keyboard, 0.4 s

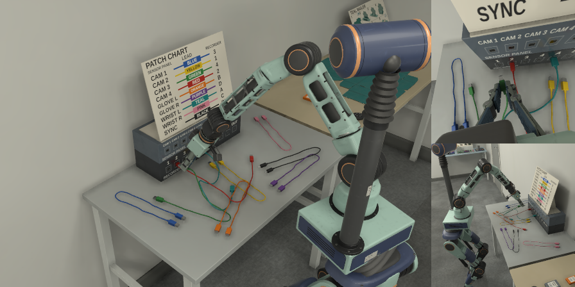R -103 1049 1389, -42 87 27, 55 1 84, 14. Base. Camera 1149, 0 57 82, 100 0 0

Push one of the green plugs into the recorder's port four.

> d59 f5 w75 e7 x14
